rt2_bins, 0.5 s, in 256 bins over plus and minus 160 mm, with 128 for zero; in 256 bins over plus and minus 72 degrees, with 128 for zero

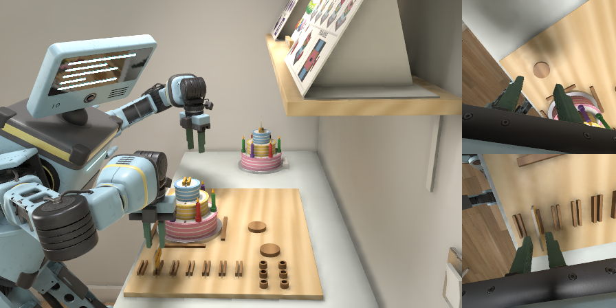R 373 -204 99, 0 0 -100, 100 0 0, 22. L 421 278 197, 1 0 -100, 71 -71 0, 50. Base. Camera 628 -1207 676, -5 95 -32, 100 5 -2

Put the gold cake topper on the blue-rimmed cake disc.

0 128 128 116 128 128 128 207 128 128 128 128 128 128 139 128 128 128
